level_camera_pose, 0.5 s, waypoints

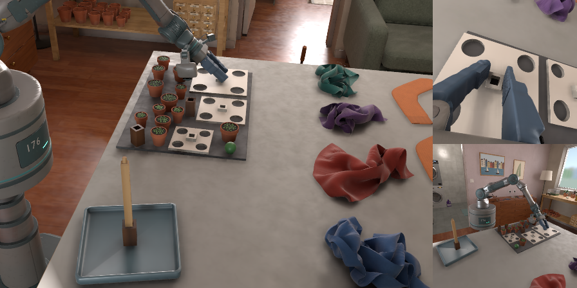R 66 792 1557, 74 67 -6, -8 -1 -100, 29. Base. Camera 1679, 3 57 82, 100 -5 0
R516698639574567494492499400029 B500500500

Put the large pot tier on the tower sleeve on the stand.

R516689639574567493491500400017
